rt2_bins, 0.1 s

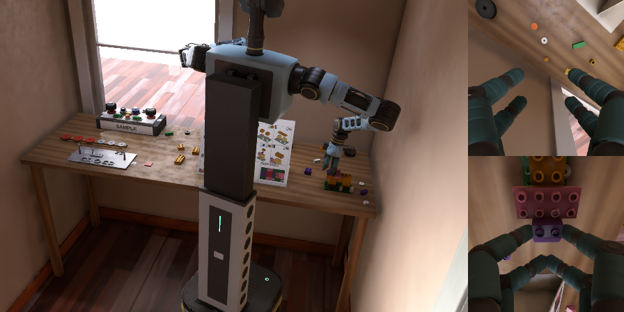R 291 -292 892, -8 12 -99, -94 -33 4, 24, tips 19 -19 130, 19 22 131, -19 5 125, -19 -5 125. L 448 200 1123, 0 0 -100, -79 61 0, 47, tips 19 31 131, 19 -32 131, -19 -31 131, -19 31 131. Base. Camera -1383 -671 1904, 77 39 -50, 48 -88 5

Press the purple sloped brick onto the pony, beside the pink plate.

0 128 128 128 128 128 128 234 128 123 132 128 136 136 128 133 133 128 123 133 128 128 128 128 128 128 147 128 128 128 128 128 128 128 128 128 128 128 128 128 128 128
